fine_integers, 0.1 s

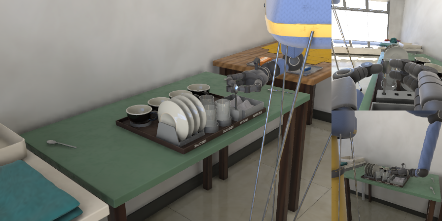R 291 -469 138, 49 87 -6, 87 -49 0, 13, tips 0 -20 158, 15 14 159, -15 16 160. Base. Camera 144 954 618, 27 -89 -37, -96 -27 -5
29062,-46920,13850,-16315,-9450,-15384,1322,0,-2035,15833,1517,1439,15918,-1517,1633,15985,0,0,0

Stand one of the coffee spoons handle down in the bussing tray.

29035,-46946,13292,-16338,-9476,-15394,0,0,-1775,15704,1517,1144,15725,-1517,1334,15865,2,0,-1
